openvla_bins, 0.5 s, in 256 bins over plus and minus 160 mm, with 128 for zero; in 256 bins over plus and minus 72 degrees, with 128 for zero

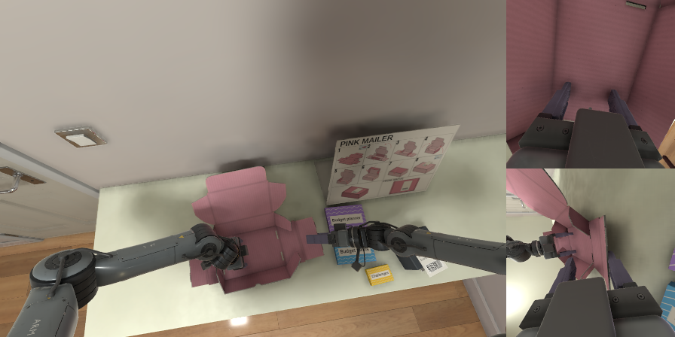R 211 245 822, -85 17 49, 52 15 84, 60. L -45 310 857, 20 34 92, 21 90 -37, 72. Base. Head -12 68. Camera 927, 0 -38 -92

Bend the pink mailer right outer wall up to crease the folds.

94 131 119 130 138 125 162 128 128 128 128 128 128 195 128 128 128 128 128
